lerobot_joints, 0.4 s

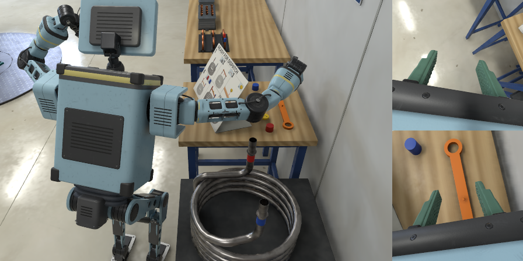R joints 102 71 -50 52 -87 74 -38, 587 -677 135, 56 13 -82, 24 -97 1, 58. L joints 121 59 -39 122 -89 104 40, 466 277 340, 58 -21 -79, -34 -94 0, 66. Torso joints 341. Base. Camera -892 -630 1027, 74 22 -64, 26 -96 -2
{"right_j1.pos": 101.9, "right_j2.pos": 71.1, "right_j3.pos": -49.9, "right_j4.pos": 52.3, "right_j5.pos": -87.5, "right_j6.pos": 74.0, "right_j7.pos": -37.6, "right_grip.pos": 52, "left_j1.pos": 120.7, "left_j2.pos": 59.4, "left_j3.pos": -39.4, "left_j4.pos": 122.2, "left_j5.pos": -89.5, "left_j6.pos": 104.2, "left_j7.pos": 39.9, "left_grip.pos": 60, "t1.pos": 340.6, "forward.pos": 0.0, "left.pos": 0.0, "turn_left.pos": 0.0}

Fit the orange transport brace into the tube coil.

{"right_j1.pos": 100.8, "right_j2.pos": 69.6, "right_j3.pos": -49.5, "right_j4.pos": 48.3, "right_j5.pos": -86.5, "right_j6.pos": 72.5, "right_j7.pos": -41.4, "right_grip.pos": 52, "left_j1.pos": 120.8, "left_j2.pos": 59.4, "left_j3.pos": -39.4, "left_j4.pos": 122.2, "left_j5.pos": -89.5, "left_j6.pos": 104.2, "left_j7.pos": 39.9, "left_grip.pos": 60, "t1.pos": 340.5, "forward.pos": -0.2, "left.pos": -0.1, "turn_left.pos": 0.0}
